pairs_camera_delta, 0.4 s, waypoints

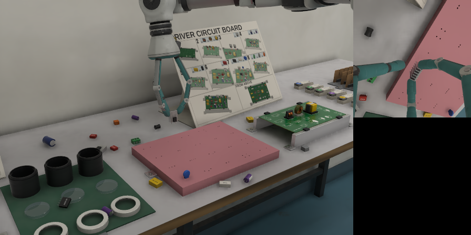R -15 -19 1011, 12 97 20, 55 10 -83, 26, tips 0 -20 199, 16 8 200, -18 9 199. Base. Camera 457, 0 -92 -38

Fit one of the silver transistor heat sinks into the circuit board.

position x=+161 y=-26 z=+57 rotation rx=+4.1 ry=-1.3 rz=+3.2 grip=-3 index index_x=-2 index_y=+0 index_z=+0 middle middle_x=+3 middle_y=+0 middle_z=+0 | base forward=+0 left=+0 turn_left=+0.0
